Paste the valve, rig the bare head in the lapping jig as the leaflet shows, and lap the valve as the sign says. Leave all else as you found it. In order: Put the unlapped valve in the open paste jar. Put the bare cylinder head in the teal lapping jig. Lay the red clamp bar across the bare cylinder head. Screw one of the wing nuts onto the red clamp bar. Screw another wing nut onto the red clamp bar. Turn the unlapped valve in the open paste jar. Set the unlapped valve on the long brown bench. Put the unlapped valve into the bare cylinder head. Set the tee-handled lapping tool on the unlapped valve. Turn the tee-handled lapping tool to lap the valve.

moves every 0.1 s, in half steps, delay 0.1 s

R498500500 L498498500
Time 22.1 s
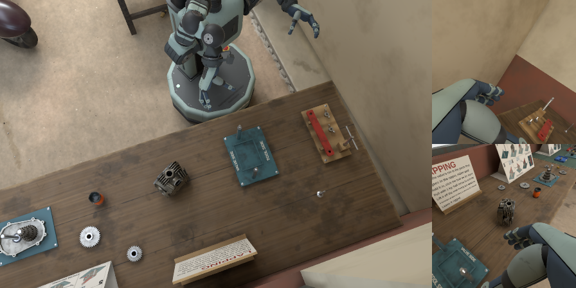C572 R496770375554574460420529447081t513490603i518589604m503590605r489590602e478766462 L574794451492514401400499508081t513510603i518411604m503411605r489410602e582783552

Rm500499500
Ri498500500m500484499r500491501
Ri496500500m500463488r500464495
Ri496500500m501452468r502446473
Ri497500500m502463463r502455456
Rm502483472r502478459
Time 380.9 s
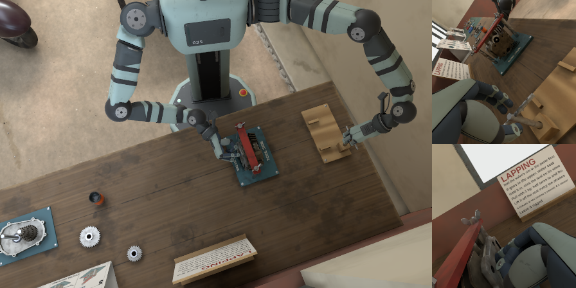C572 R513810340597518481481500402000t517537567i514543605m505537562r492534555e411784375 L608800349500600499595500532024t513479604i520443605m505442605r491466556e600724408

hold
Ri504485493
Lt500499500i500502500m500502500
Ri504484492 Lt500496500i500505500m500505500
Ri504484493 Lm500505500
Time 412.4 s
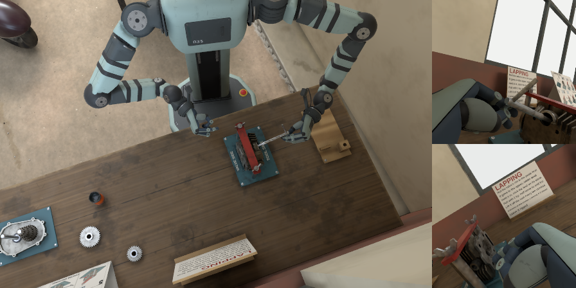C572 R492806362597517483483500401000t517537567i515540604m505537562r492534555e391784387 L552804351409529470480534592000t513454600i519460604m504467601r491464547e611753427

L505490519594466532500
L502490518597466534500t506471477i494519489m499511491
L503488514599468533500
L505488511603466532500
L506486509607464533500
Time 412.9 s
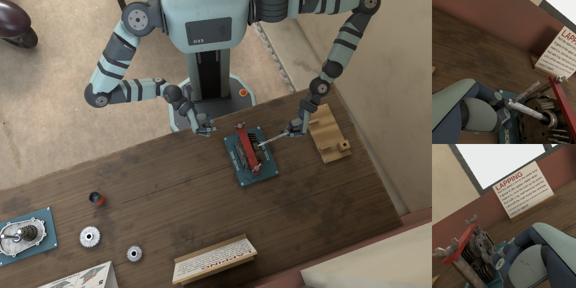C572 R492806363597517483483500401000t517537567i515540604m505537562r492534555e391784387 L550803355409529470459448575000t512454600i520460604m504468600r491464547e614747445

L506484507611464534500t507471477m499509493e491446424
L507484504613464534500
L509484504613462534500
L510484500613462534500
L512484497614462536500
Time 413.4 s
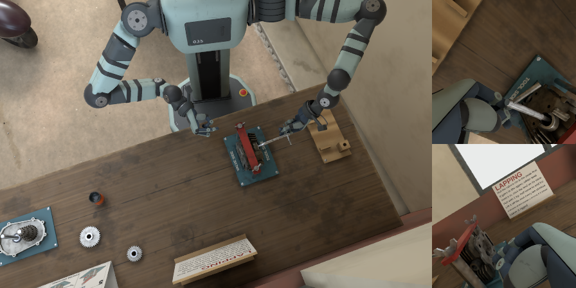C572 R492806362597517483483500401000t517537567i515540604m505537562r492534555e391784387 L549800355409529470474405484000t512454600i520460604m504467599r491464547e610734428

L514486497612464536500
L515488494612464536500
L515488494612464538500
L515486494612462538500i494519488m499509495
L513488501558480519500
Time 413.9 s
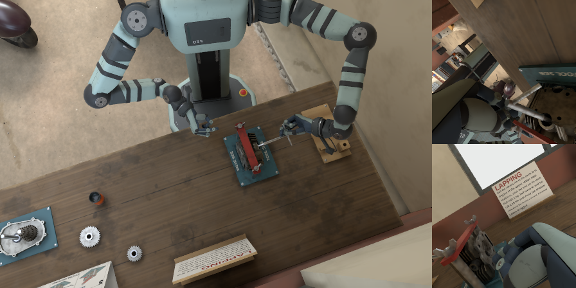C572 R492806362597517483483500401000t517537567i515540604m505537562r492534555e391784387 L548796353409530470522472407000t512454600i519461604m504467599r491464547e598736401

L510492516473508492500
L507496527413528472500
L508504531392536465500i494518489m499510492
L513510526388536462500
L515514519388536462500
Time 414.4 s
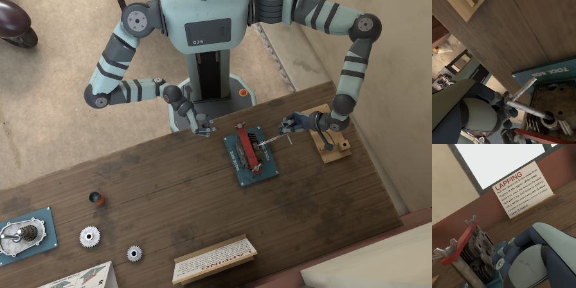C572 R492806362597516483483500401000t517537567i515540604m505537562r492534555e391784387 L548797356409530470499427431000t513454600i519461604m504468600r491464547e603732411

L516518515390536461500e540526593
L517518512390536461500
L518518508388536462500
L519518502388536462500
L520516497390534463500
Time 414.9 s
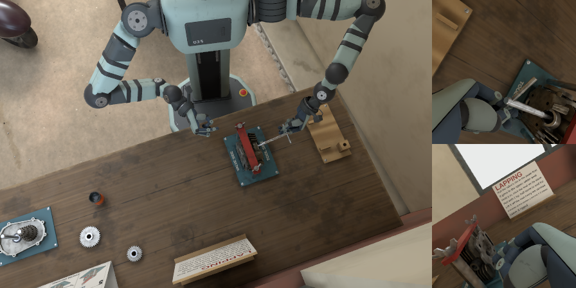C572 R492806362597517484483500401000t517537567i515540604m505537562r492534555e391784387 L549802357409529470462412528000t513454600i520461604m504468599r491464547e612738434

L521514493394530464500
L522510490397528466500
L521506486399528465500
L521502486399528465500
L519496487394530464500
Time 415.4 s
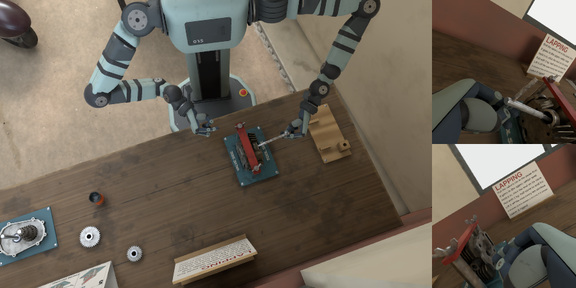C572 R492806362597517483483500401000t517537567i515540604m505537562r492534555e391784387 L551804353409529470466492594000t513454600i520461604m504468599r491464547e613748439

L516490490408526469500
L513488501478504493500e499508496
L507488513552480518500
L505486519588468532500
L505490519597468534500
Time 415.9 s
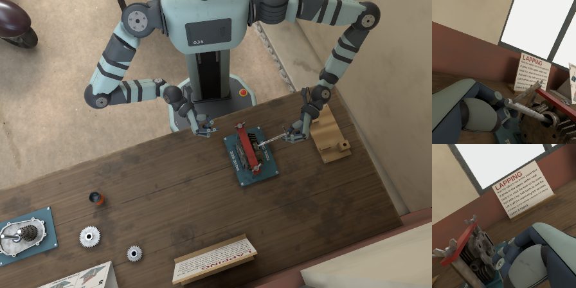C572 R492806362597517484483500401000t517537567i515540604m505537562r492534555e391784387 L551803352410530469469502595000t512454600i519461604m504468599r491464547e613749435

L505488513599468533500
L505488511603466532500
L506486509607464533500
L506484509609462533500
L508484506611462534500
